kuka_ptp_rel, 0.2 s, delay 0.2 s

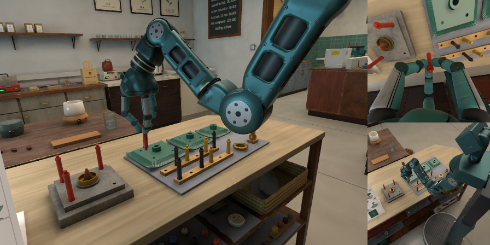R joints 11 20 114 20 -98 157, 501 -44 171, 0 -1 -100, -93 -36 1, 9, tips 0 -11 152, 13 8 152, -10 6 152. Torso joints 758. Base. Camera 164 429 360, 40 -87 -30, -91 -40 -4

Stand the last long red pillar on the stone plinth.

PTP_REL {A1 -3.98, A2 1.18, A3 -5.24, A4 0.74, A5 3.67, A6 -2.42}
GRIP(0.0)
